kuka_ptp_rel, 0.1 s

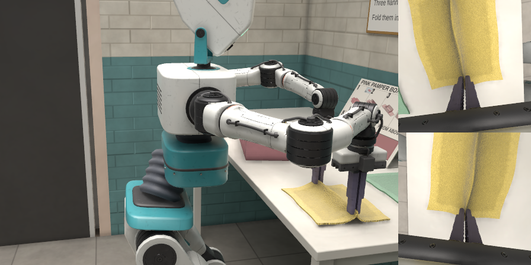R joints 91 67 -89 111 90 -91 -48, 422 -326 38, 1 0 -100, 100 3 1, 4. L joints 98 -8 -99 74 101 -83 -8, 417 -115 38, 0 0 -100, -100 -2 0, 5. Torso joints 265. Base. Camera -167 -1275 536, 17 95 -27, 99 -17 1

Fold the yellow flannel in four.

R: PTP_REL {A1 1.05, A2 -0.18, A3 0.90, A4 -0.30, A5 1.03, A6 -1.61, A7 -0.04}
R: GRIP(0.0)
L: PTP_REL {A1 0.93, A2 0.06, A3 1.03, A4 -0.23, A5 0.63, A6 -1.17, A7 -0.16}
L: GRIP(6.5)
